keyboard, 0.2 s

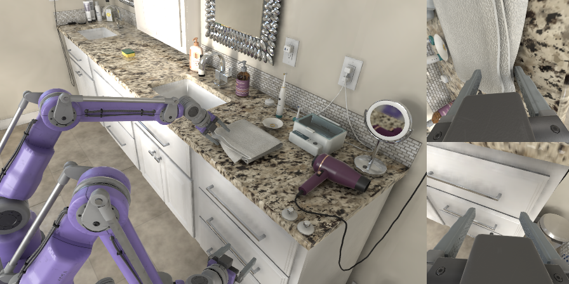R 91 824 563, 50 42 75, 83 0 -56, 80. L 42 700 1038, 53 77 37, -63 64 -44, 60. Camera 1618, 1 58 82, 100 -1 0

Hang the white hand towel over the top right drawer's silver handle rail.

L> r11
